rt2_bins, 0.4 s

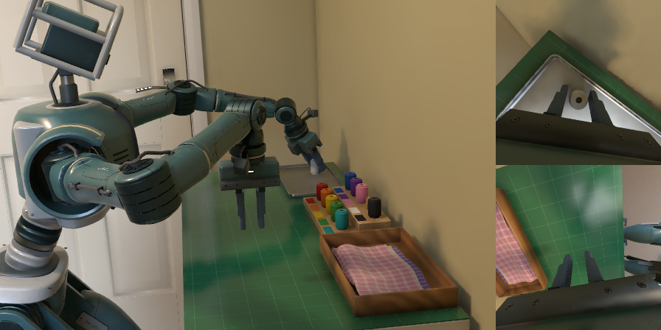R 380 -260 133, 0 0 -100, -100 1 0, 24. L 655 492 29, 45 21 -87, 41 -91 0, 39. Base. Camera 262 -1543 582, 9 96 -25, 99 -11 -6

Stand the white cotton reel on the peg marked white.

0 128 128 128 128 128 128 199 128 128 128 128 128 128 255 128 128 128
